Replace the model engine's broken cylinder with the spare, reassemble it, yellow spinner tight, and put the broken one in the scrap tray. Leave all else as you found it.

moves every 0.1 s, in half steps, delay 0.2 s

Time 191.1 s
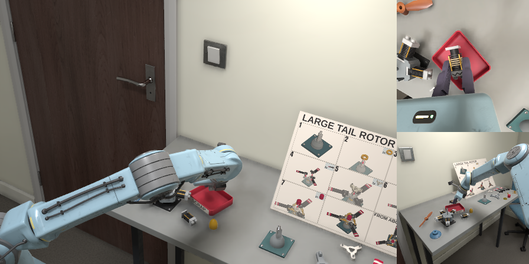C533 R519759573490582556599501516021e478682486

hold
hold
R500512498
R502524498
R502534498e511526495
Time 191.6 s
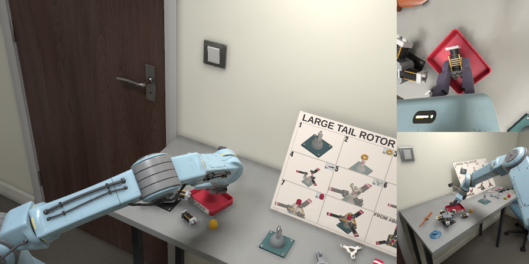C533 R519762573490582556599500516021e479684487

R500534498
R500528498
R500518500
R500510500
hold
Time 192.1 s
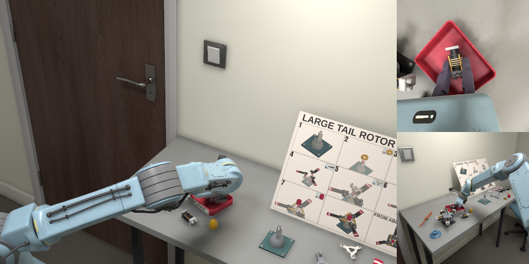C533 R519770573490582556599500516021e481689486

hold
R500502502
R500504502
R500504500
hold
hold
R500504500500500500514
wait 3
